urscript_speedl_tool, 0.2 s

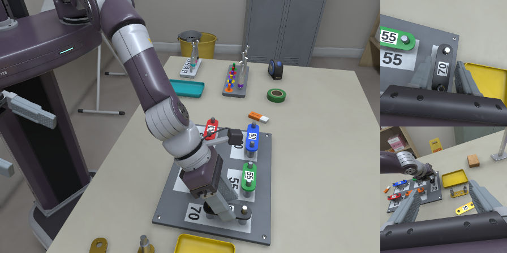R -259 297 337, 90 38 -22, -27 9 -96, 94. L 70 498 361, 52 82 -24, -22 -14 -97, 46. Camera 557, -1 63 78, 100 2 0

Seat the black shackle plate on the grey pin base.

speedl(in_tool([0.000, 0.000, 0.002, 0.00, 0.00, 0.00]), a=5) # right
rq_move(0) # right
speedl(in_tool([0.050, -0.010, -0.137, 0.01, -0.01, 0.00]), a=5) # left
rq_move(21) # left
